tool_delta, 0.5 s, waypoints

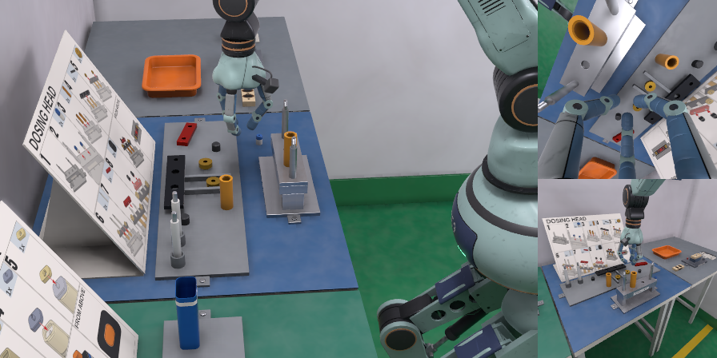R -49 687 1185, 0 100 -1, -98 0 -19, 23, tips 0 -20 145, 16 9 145, -16 9 145. Camera 811, 0 56 83, 100 -1 0

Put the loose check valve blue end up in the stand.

R399454523500499491503t500499501i502502502m499501502
